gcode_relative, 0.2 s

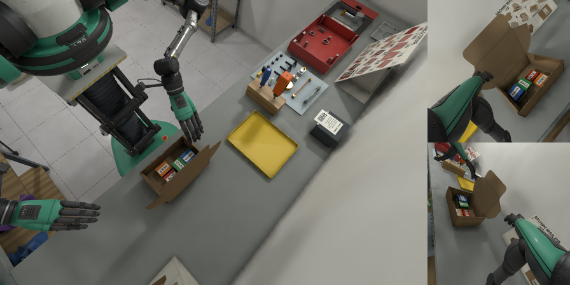R 358 -365 1023, 22 16 -96, 78 56 27, 96, tips 15 -35 108, 21 128 108, 4 129 109, -13 129 106, -30 122 87. L 409 61 992, 7 -5 -100, -91 42 -8, 96, tips 15 36 107, 21 -129 108, 4 -130 109, -13 -130 105, -30 -123 86. Base. Camera 682 -169 1673, -19 33 -92, 80 60 6

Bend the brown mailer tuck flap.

T1 G91 G1 X8.5 Y13.1 Z6.8 A-2.9 B-5.7 C9.8 S96.0
T1 M100 (thumb) 0.3 9.6 7.0
T1 M100 (index) -0.1 -7.5 6.7
T1 M100 (middle) 0.0 -8.2 6.5
T1 M100 (ring) 0.0 -7.9 6.4
T1 M100 (little) 0.6 -8.3 7.8
T2 G91 G1 X8.1 Y-2.0 Z16.6 A-4.4 B0.9 C1.6 S96.0
T2 M100 (thumb) 0.0 -9.1 7.0
T2 M100 (index) 0.5 9.3 7.4
T2 M100 (middle) 0.0 9.4 7.6
T2 M100 (ring) 0.0 9.4 7.5
T2 M100 (little) 1.0 8.0 7.1
